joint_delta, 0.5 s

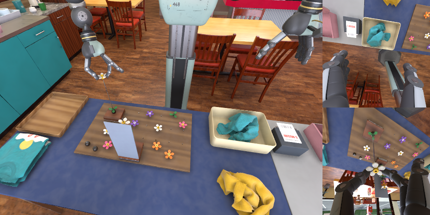R joints 89 84 -89 121 -68 -2 10, 482 -373 312, 32 20 -93, -45 89 4, 27, tips 0 -24 145, 23 91 139, 0 21 146, -23 92 138. L joints -24 137 23 115 -62 34 -127, 468 354 439, 0 0 -100, 0 -100 0, 126, tips 0 76 145, 23 -74 147, 0 -74 147, -23 -74 147. Torso joints 886. Base. Camera 1045 -38 718, -69 -7 -72, -10 99 0

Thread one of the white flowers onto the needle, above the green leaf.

R493502496497510496493485t500503499i500504496m500495499r500503497 B500500500
